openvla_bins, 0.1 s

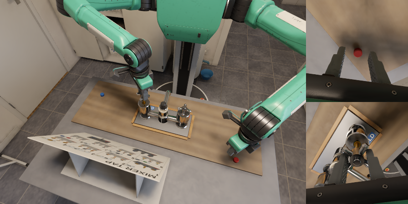R -42 -34 714, 4 59 81, -47 -70 54, 32. L 317 182 657, 5 59 80, 88 -41 25, 41. Base. Camera 730, -4 -59 -80

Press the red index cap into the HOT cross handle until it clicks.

128 128 128 128 128 128 52 132 134 130 128 128 128 96 128 128 128
